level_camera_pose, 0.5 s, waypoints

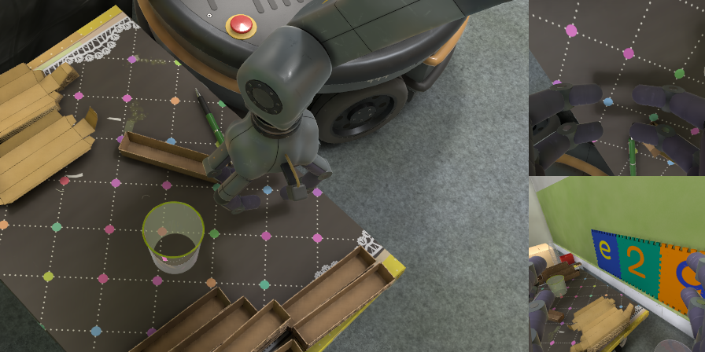R -383 691 768, 7 12 -99, -99 9 -6, 151, tips 22 -87 176, 22 87 176, -22 87 176, -22 -87 176. L 70 959 491, 0 100 0, -95 0 -32, 28, tips 22 23 156, 22 -24 156, -22 -24 156, -22 24 156. Camera 1205, 6 88 47, 100 -7 0
R404673442507512401401509494151t500500500i500500500m500500500r500500500 L517740373500600500405500468028t500500500i500500500m500500500r500500500

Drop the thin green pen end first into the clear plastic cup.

L506728391500600500407500464028
